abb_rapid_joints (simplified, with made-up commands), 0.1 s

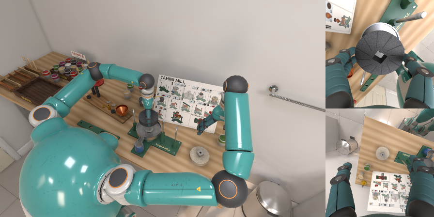R joints 111 91 -65 91 111 -116 -88, 416 -395 344, 0 -1 -100, -49 87 -1, 126, tips 0 -75 146, 12 74 147, -12 74 147. L joints 110 35 -70 94 -78 94 -56, 420 -24 190, -1 -1 -100, -76 -65 1, 102, tips 0 60 146, 12 -59 147, -12 -59 147. Torso joints 468. Base. Camera -87 -462 926, 58 40 -71, 59 -81 3
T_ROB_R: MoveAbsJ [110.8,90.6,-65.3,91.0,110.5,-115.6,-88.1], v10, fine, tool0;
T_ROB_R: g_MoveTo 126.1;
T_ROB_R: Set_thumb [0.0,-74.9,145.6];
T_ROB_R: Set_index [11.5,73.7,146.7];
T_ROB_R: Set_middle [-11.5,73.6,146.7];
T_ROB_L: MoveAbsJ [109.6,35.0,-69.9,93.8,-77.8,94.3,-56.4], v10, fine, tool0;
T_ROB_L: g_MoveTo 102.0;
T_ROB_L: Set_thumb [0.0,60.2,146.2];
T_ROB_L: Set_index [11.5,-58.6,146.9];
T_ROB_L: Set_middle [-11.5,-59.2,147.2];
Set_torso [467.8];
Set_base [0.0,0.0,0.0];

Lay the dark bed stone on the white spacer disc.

T_ROB_R: MoveAbsJ [110.7,90.7,-65.3,91.1,110.6,-115.6,-88.1], v10, fine, tool0;
T_ROB_L: MoveAbsJ [109.6,34.9,-69.8,93.9,-77.7,94.4,-56.2], v20, fine, tool0;
T_ROB_L: g_MoveTo 87.1;
T_ROB_L: Set_thumb [0.0,31.4,146.1];
T_ROB_L: Set_index [11.5,-34.6,147.9];
T_ROB_L: Set_middle [-11.5,-36.7,148.2];
Set_base [0.1,0.1,0.0];
